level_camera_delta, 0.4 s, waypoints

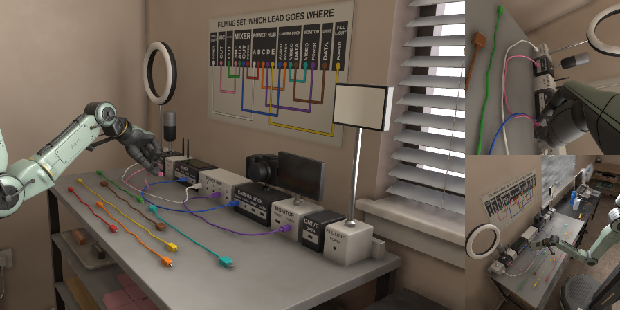R -238 336 1269, 56 83 0, 13 -9 99, 0, tips 18 43 149, 22 69 151, 8 54 76, -14 52 68. Base. Camera 1217, 1 22 98, 100 -3 0

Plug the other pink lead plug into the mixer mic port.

R482503536501467501500t502515495i502484494r500500500
